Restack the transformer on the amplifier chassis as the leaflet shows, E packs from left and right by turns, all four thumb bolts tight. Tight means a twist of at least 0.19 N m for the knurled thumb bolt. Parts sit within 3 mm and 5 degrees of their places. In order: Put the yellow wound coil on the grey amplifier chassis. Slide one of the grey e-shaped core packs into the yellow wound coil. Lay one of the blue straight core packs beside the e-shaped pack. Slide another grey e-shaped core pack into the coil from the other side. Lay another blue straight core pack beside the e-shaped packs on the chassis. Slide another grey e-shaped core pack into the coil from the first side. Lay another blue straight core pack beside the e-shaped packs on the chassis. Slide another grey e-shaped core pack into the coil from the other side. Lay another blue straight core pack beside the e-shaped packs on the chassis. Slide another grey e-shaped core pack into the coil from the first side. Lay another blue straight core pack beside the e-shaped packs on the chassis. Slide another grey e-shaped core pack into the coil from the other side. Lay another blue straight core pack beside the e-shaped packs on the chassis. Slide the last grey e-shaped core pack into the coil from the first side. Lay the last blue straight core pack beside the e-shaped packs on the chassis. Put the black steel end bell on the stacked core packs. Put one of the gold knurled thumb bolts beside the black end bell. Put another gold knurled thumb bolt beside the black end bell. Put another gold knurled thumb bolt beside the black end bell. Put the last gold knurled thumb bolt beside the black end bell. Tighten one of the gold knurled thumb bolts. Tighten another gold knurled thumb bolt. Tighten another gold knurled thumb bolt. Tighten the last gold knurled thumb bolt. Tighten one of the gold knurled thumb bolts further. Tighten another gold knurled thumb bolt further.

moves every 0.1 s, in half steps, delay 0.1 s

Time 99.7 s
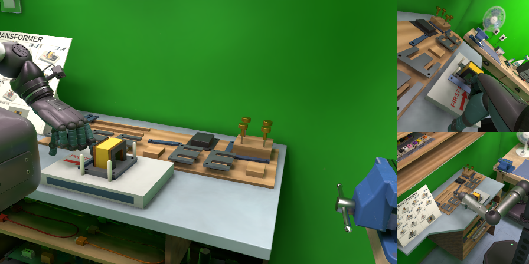C520 R435581418506600498595493469072t515488623i515606624m506544575r490540566l478539560e353512355

hold
hold
R501502498i500499500
R501504498
R501506498
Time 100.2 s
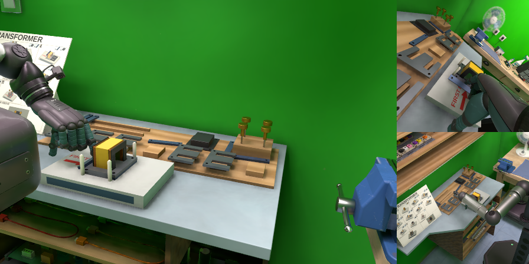C520 R434581418507600498595493469072t515488623i515606623m506544575r490540566l478539560e353512355

R499504497i500498501
R498504499
R496504499
Ri500496501
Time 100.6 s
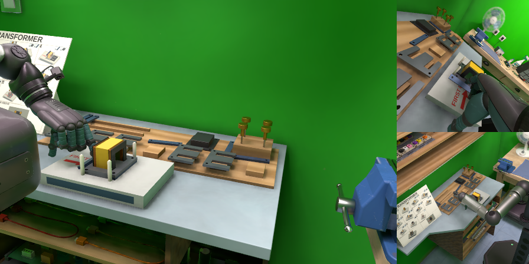C520 R434581418507600498595493469073t515488623i515608623m506544575r490540566l478539560e353512355

R496502499i500495502
hold
Ri500494502
Ri501493503
